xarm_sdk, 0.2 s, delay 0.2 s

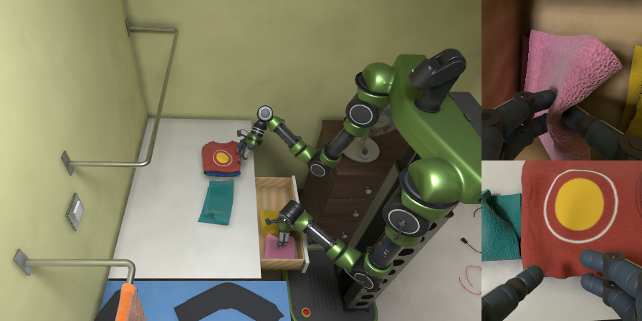R 515 -387 902, 47 0 -88, 0 -100 0, 32, tips 0 -25 145, 12 24 146, -12 24 146. L 336 -14 745, 5 27 -96, 0 -96 -27, 3, tips 0 7 145, 12 -13 147, -12 -12 147. Base. Camera 596 730 2075, -5 -68 -73, -100 3 5
right.set_servo_cartesian([515.3, -387.4, 901.9, -179.8, -27.9, -0.3])
right.set_gripper_position(212)
right.move_thumb(0.0, -24.7, 145.2)
right.move_index(11.5, 24.0, 146.4)
right.move_middle(-11.5, 23.8, 146.5)
left.set_servo_cartesian([335.5, -14.3, 744.6, -164.2, -2.5, -0.9])
left.set_gripper_position(20)
left.move_thumb(0.0, 7.5, 144.6)
left.move_index(11.5, -12.8, 146.8)
left.move_middle(-11.5, -12.3, 146.5)
base.move(0.0, 0.0, 0.0)

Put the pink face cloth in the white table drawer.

right.set_servo_cartesian([515.3, -387.3, 901.9, -179.8, -27.9, -0.3])
right.set_gripper_position(218)
right.move_thumb(0.0, -24.5, 145.5)
right.move_index(11.5, 24.7, 146.3)
right.move_middle(-11.5, 24.4, 146.5)
left.set_servo_cartesian([335.8, -24.0, 736.3, -162.4, -2.1, -0.5])
left.set_gripper_position(0)
left.move_thumb(0.0, -24.0, 123.8)
left.move_index(11.5, 13.3, 133.7)
left.move_middle(-11.5, 13.7, 133.5)
base.move(0.2, 0.0, 0.0)
